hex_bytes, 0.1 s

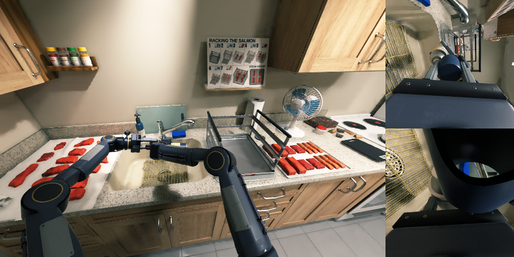R -141 545 640, 12 58 81, 2 -81 58, 53. L -228 476 591, 91 26 33, 32 -93 -17, 50. Base. Head -8 32. Camera 808, 0 53 85, 100 0 0

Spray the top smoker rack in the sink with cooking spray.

7F77CB7D686D7FE7EC9CA7D98067F88167D5797A2D800800800800800
